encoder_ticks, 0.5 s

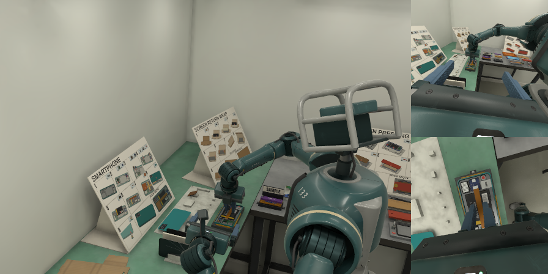R joints 82 59 -97 112 -111 95 145, 413 -334 45, 0 -35 -94, -100 0 0, 16. L joints 11 31 4 128 -69 76 -47, 346 109 255, 5 -99 -10, -99 -4 -10, 110. Torso joints 377. Base. Camera 67 1150 936, 28 -89 -36, -94 -32 6
2978,2722,939,3317,781,3127,3693,16,2178,2399,2088,3506,1259,2915,1512,110,377,0,0,2048

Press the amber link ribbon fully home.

2976,2743,949,3315,795,3103,3671,0,2178,2399,2088,3506,1259,2915,1512,110,377,0,0,2048
